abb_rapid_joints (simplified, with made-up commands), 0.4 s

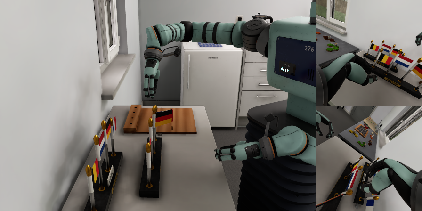R joints 66 74 -53 106 110 -67 16, 508 -216 269, 0 0 -100, 67 75 0, 30, tips 13 18 104, 20 61 105, 5 61 105. L joints 15 40 -50 129 0 -51 137, 388 28 146, 26 -87 -42, -96 -29 0, 13, tips 13 -27 104, 18 -52 105, 4 -52 105. Torso joints 273. Base. Camera 841 601 589, -37 -85 -38, -92 40 -1
T_ROB_R: MoveAbsJ [66.1,74.0,-52.6,106.4,109.7,-66.6,16.2], v10, fine, tool0;
T_ROB_R: g_MoveTo 30.3;
T_ROB_R: Set_thumb [12.6,17.8,104.5];
T_ROB_R: Set_index [20.3,60.6,105.1];
T_ROB_R: Set_middle [5.2,60.7,105.4];
T_ROB_L: MoveAbsJ [15.2,40.1,-50.0,129.3,-0.4,-50.7,136.9], v10, fine, tool0;
T_ROB_L: g_MoveTo 12.9;
T_ROB_L: Set_thumb [13.2,-26.6,104.5];
T_ROB_L: Set_index [17.7,-52.2,105.1];
T_ROB_L: Set_middle [3.5,-51.9,105.2];
Set_torso [272.9];
Set_base [0.0,0.0,0.0];

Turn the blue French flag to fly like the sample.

T_ROB_R: MoveAbsJ [54.1,89.0,-53.2,119.0,90.5,-54.7,39.3], v300, fine, tool0;
T_ROB_R: g_MoveTo 30.7;
T_ROB_R: Set_thumb [12.7,17.1,104.5];
T_ROB_R: Set_index [20.3,60.7,105.1];
T_ROB_R: Set_middle [5.2,60.9,105.5];
T_ROB_L: MoveAbsJ [15.3,40.1,-50.0,129.2,-0.4,-50.8,136.9], v10, fine, tool0;
T_ROB_L: g_MoveTo 13.0;
T_ROB_L: Set_thumb [12.8,-26.4,104.6];
T_ROB_L: Set_middle [3.5,-52.1,105.3];
